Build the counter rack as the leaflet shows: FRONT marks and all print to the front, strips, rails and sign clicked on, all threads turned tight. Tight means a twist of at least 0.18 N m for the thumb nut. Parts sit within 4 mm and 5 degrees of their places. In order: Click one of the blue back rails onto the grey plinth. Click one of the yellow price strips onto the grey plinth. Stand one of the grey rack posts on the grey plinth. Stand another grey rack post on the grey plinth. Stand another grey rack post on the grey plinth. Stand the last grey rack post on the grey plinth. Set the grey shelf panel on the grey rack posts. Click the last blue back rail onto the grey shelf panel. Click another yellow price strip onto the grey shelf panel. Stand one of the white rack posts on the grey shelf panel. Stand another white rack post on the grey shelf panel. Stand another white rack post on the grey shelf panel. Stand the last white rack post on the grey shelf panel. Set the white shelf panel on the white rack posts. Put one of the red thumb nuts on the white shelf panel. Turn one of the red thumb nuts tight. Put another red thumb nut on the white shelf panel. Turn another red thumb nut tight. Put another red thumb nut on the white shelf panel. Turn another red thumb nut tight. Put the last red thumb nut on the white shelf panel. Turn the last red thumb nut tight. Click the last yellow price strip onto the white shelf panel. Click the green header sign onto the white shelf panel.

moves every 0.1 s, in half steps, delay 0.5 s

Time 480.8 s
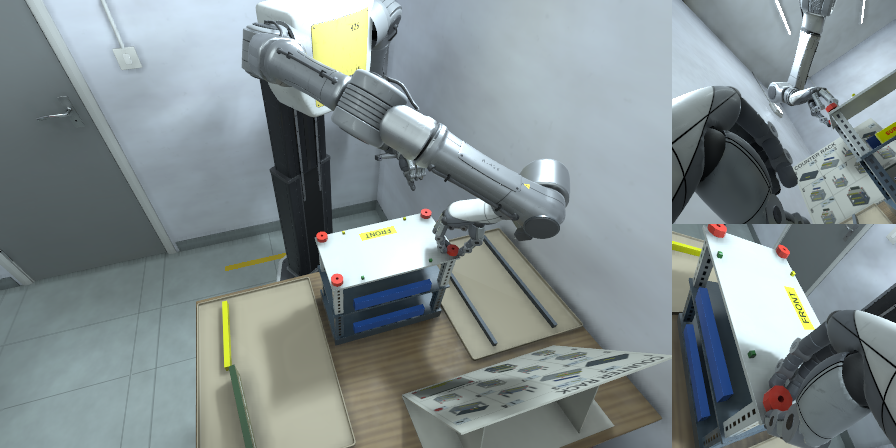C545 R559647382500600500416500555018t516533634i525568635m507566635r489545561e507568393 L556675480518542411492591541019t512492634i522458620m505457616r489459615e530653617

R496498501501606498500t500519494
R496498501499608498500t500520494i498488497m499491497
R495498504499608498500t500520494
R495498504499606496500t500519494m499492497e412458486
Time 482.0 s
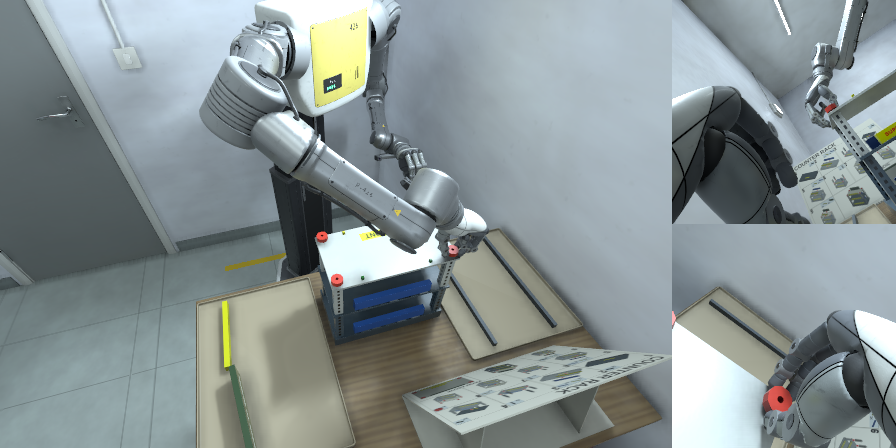C545 R558647382498600501597501523018t516533634i526568635m506566635r489547560e461556377 L556675480518542411492591541019t512492634i522458620m505457616r489459615e530653617

Rt499504499i500497499m500499499
R497496503500496500500t500499500i500499500m500499500
R499494504500484500500i500500499m499500500
R499494502500468500500t500499500i499500500m500501500
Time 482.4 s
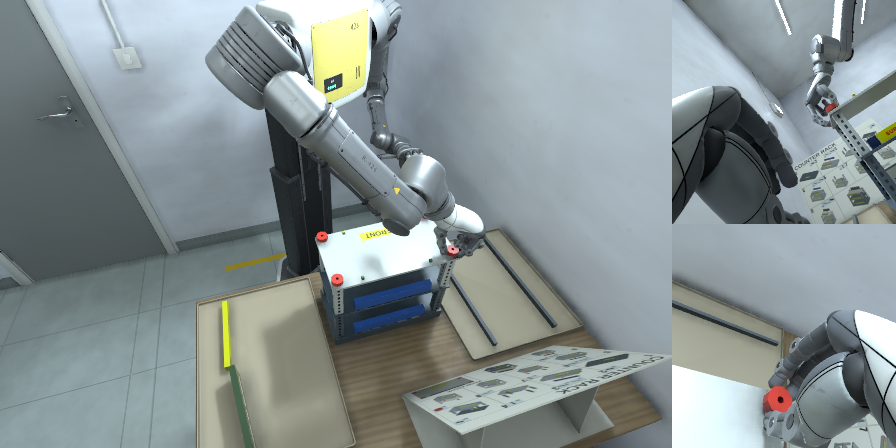C545 R558647382500600501600500496019t516532634i526568635m507566635r489547560e466542380 L556675480518542411492591541019t512492634i522458620m505457616r489459615e530653617

R499496502500444500500t500499500i500501500
R498496501500418500500t500499500i500502500m501502500
R498496501500402500500t499495500i500505500m500505500
R501496502502396499500i500505500m500508500r500498505
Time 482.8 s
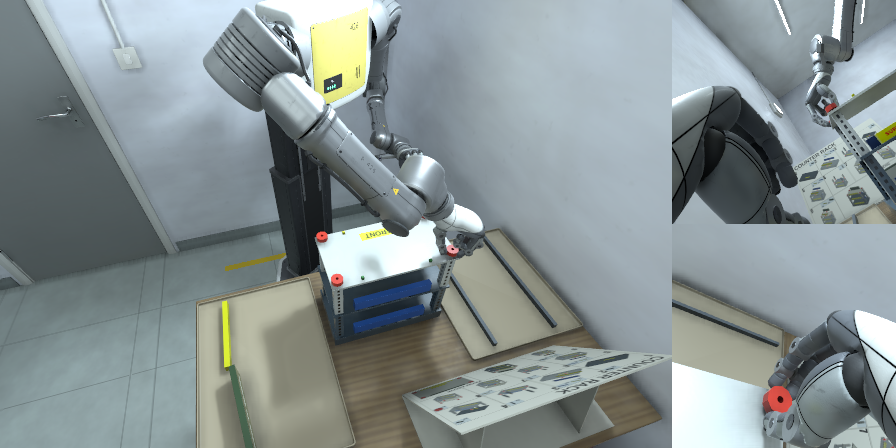C545 R558647382500600501600500499021t515531634i526569636m507567636r489547560e465543380 L556675480518542411492591541019t512492634i522458620m505457616r489459615e530653617

R501496504502394499500t500497500
R502496506500394500500m500503500r500499506e595532518
R502496506498394501500r500499506
R502496506498394501500m500499500r500499505
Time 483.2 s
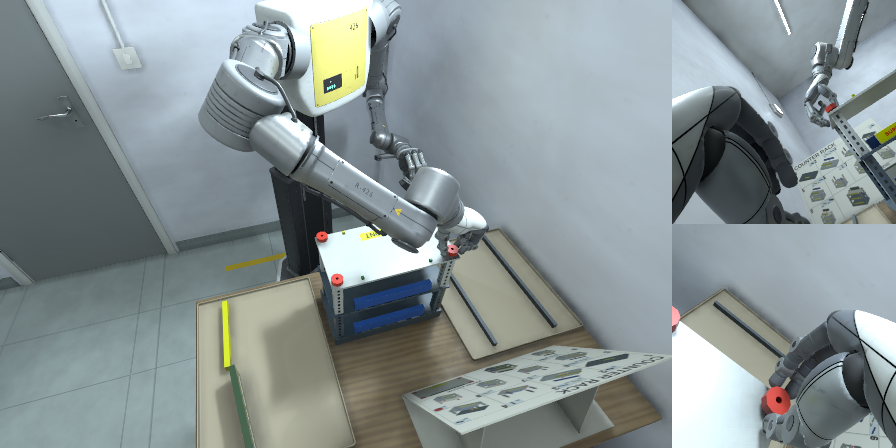C545 R558646382499600500590501544024t515530634i526570635m507569636r489547560e460557376 L556675480518542411492591541019t512492634i522458620m505457616r489459615e530653617

R501496504499394502500r500499504
R499498504497394503500
R501498504497394503500
R499498504497394503500e589486547
